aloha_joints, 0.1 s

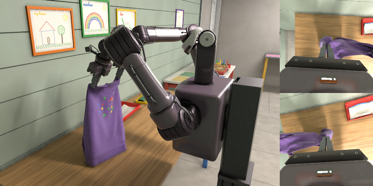R joints 152 19 -122 93 -70 34 -18, 541 -94 1189, 42 0 -91, -4 -100 -2, 2. L joints 152 19 -120 92 -72 33 -21, 544 90 1195, 44 0 -90, 0 -100 -1, 4. Torso joints 663. Base. Camera -175 866 1486, 49 -82 -31, -86 -52 0
[2.645, 0.328, -2.096, 1.601, -1.256, 0.568, -0.366, 0.04, 2.659, 0.333, -2.126, 1.622, -1.227, 0.589, -0.307, 0.02, 0.663, 0.000, 0.000, 0.000]

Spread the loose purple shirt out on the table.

[2.669, 0.301, -2.115, 1.556, -1.252, 0.577, -0.480, 0.06, 2.687, 0.306, -2.145, 1.574, -1.223, 0.601, -0.431, 0.00, 0.663, 0.000, 0.000, -0.001]
